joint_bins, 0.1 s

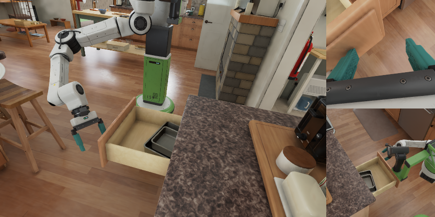R joints 67 75 -117 92 -78 34 -48, 815 -10 66, 31 53 -79, 87 -49 1, 93. Torso joints 409. Camera 1270 351 611, -82 -16 -55, -25 96 9

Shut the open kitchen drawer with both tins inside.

117 131 126 131 119 121 147 254 128
